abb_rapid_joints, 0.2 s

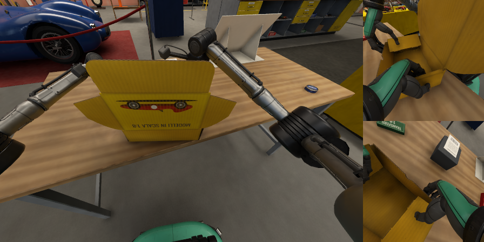R joints 75 25 -48 86 52 -98 38, 590 -99 853, -34 3 -94, 94 10 -34, 55, tips 16 13 124, 21 81 126, 4 83 125, -13 76 122, -27 78 109. L joints 82 25 -63 55 113 -105 -54, 514 112 826, -55 4 -84, 12 99 -3, 21, tips 19 -33 122, 21 -68 125, 5 -71 125, -12 -73 122, -26 -71 109. Torso joints 156. Base. Head -9 35. Camera 185 -15 1192, 65 -12 -75, -15 -99 3
T_ROB_R: MoveAbsJ [75.4,25.5,-48.5,86.0,51.7,-98.1,38.4], vmax, fine, tool0;
T_ROB_R: g_MoveTo 54.5;
T_ROB_R: Set_thumb [15.8,12.6,124.1];
T_ROB_R: Set_index [21.1,81.1,125.6];
T_ROB_R: Set_middle [4.4,83.1,125.3];
T_ROB_R: Set_ring [-12.5,76.3,121.5];
T_ROB_R: Set_little [-27.5,78.4,109.1];
T_ROB_L: MoveAbsJ [82.3,25.0,-63.2,54.9,113.0,-104.5,-53.5], vmax, fine, tool0;
T_ROB_L: g_MoveTo 21.0;
T_ROB_L: Set_thumb [19.1,-33.3,122.3];
T_ROB_L: Set_index [21.5,-67.5,124.8];
T_ROB_L: Set_middle [4.8,-71.2,124.9];
T_ROB_L: Set_ring [-12.4,-73.3,121.7];
T_ROB_L: Set_little [-25.7,-70.8,109.1];
Set_torso [156.3];
Set_base [0.0,0.0,0.0];
Set_head [-8.6,35.4];

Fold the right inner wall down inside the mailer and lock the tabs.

T_ROB_R: MoveAbsJ [75.6,25.6,-48.4,86.4,51.8,-98.3,38.6], vmax, fine, tool0;
T_ROB_R: g_MoveTo 53.1;
T_ROB_R: Set_thumb [15.1,13.1,124.2];
T_ROB_R: Set_index [21.1,77.9,125.5];
T_ROB_R: Set_middle [4.3,82.6,125.2];
T_ROB_R: Set_ring [-12.5,76.2,121.5];
T_ROB_R: Set_little [-27.4,78.3,109.1];
T_ROB_L: MoveAbsJ [82.3,25.2,-62.7,55.5,113.0,-105.1,-52.6], vmax, fine, tool0;
T_ROB_L: g_MoveTo 5.9;
T_ROB_L: Set_thumb [17.0,-44.9,118.9];
T_ROB_L: Set_index [21.0,-58.0,122.8];
T_ROB_L: Set_middle [4.6,-65.2,123.9];
T_ROB_L: Set_ring [-12.6,-71.3,121.6];
T_ROB_L: Set_little [-27.6,-68.4,109.1];
Set_torso [155.1];
Set_base [0.0,0.2,0.0];
